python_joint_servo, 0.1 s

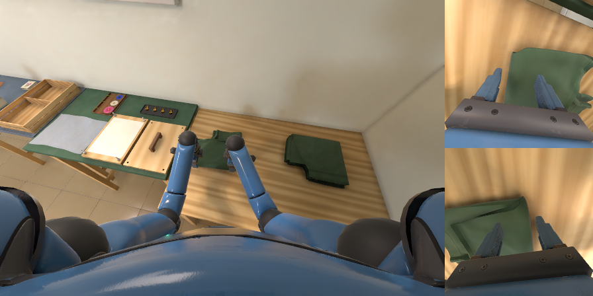R joints -24 10 100 -3 -105 -61, 478 -53 876, 10 -1 -99, -99 11 -10, 64. L joints -10 9 101 -1 -104 -86, 501 142 876, 11 -1 -99, 99 -11 11, 64. Torso joints 711. Base. Head 0 57. Camera 100 0 1624, 54 0 -84, 0 -100 0
right.servo_j([-0.415, 0.174, 1.746, -0.053, -1.832, -1.061])
right.gripper.move(0.064)
left.servo_j([-0.180, 0.157, 1.768, -0.011, -1.819, -1.504])
left.gripper.move(0.064)
torso.move(0.711)
base.move(0.000, 0.000, 0.000)
head.move(0.002, 1.001)

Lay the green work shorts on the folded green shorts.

right.servo_j([-0.428, 0.167, 1.683, -0.053, -1.763, -1.045])
left.servo_j([-0.178, 0.143, 1.715, -0.011, -1.750, -1.506])
